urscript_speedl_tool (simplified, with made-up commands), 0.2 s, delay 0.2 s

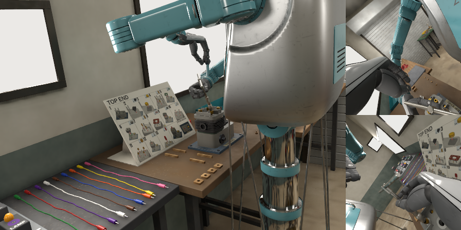R 101 240 1197, 25 4 -97, -93 30 -23, 4, tips 15 37 124, 21 56 125, 4 56 125. L 110 117 1213, 27 94 21, -75 34 -57, 4, tips 15 -37 124, 24 -56 126, 6 -56 125. Base. Camera 498, -3 26 96, 99 10 0

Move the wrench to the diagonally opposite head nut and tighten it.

right: speedl(in_tool([0.000, 0.000, 0.000, 0.00, 0.00, 0.00]), a=5)
right: rq_move(255)
right: set_thumb([0.000, 0.000, 0.000])
right: set_index([0.000, 0.000, 0.000])
right: set_middle([0.000, 0.000, 0.000])
left: speedl(in_tool([0.000, 0.000, 0.000, 0.00, 0.00, 0.00]), a=5)
left: rq_move(244)
left: set_thumb([0.000, 0.000, 0.000])
left: set_index([0.000, 0.000, 0.000])
left: set_middle([0.000, 0.000, 0.000])
set_base([0.000, 0.000, 0.00])
